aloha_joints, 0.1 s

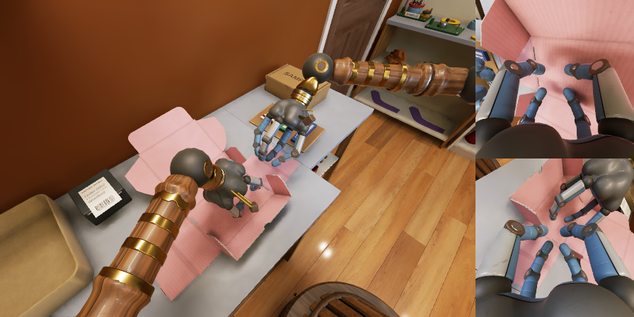R joints 67 54 -95 102 92 -68 29, 612 -145 112, -1 71 -71, 100 1 0, 40, tips 0 -32 178, 28 0 179, 0 28 179, -18 0 178. L joints 39 59 -101 97 73 -59 12, 624 -35 35, 0 -49 -87, -72 61 -34, 60, tips 0 39 179, 39 0 179, 0 -40 179, -40 0 179. Torso joints 405. Base. Camera 379 229 623, 44 -46 -77, -73 -68 -1
[0.686, 1.025, -1.756, 1.687, 1.279, -1.027, 0.217, 0.31, 0.000, 0.039, 0.179, 0.039, 0.000, 0.179, 0.000, -0.040, 0.179, -0.040, 0.000, 0.179, 1.177, 0.944, -1.664, 1.787, 1.608, -1.193, 0.501, 0.20, 0.000, -0.032, 0.178, 0.028, 0.000, 0.179, 0.000, 0.028, 0.179, -0.018, 0.000, 0.178, 0.405, 0.000, 0.000, 0.000]

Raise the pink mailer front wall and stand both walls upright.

[0.691, 1.011, -1.764, 1.678, 1.270, -1.009, 0.203, 0.34, 0.000, 0.046, 0.181, 0.040, 0.000, 0.179, 0.000, -0.040, 0.179, -0.043, 0.005, 0.181, 1.175, 0.945, -1.663, 1.787, 1.609, -1.193, 0.501, 0.39, 0.000, -0.057, 0.183, 0.035, 0.000, 0.178, 0.000, 0.044, 0.184, -0.003, 0.000, 0.169, 0.404, 0.000, 0.000, 0.000]
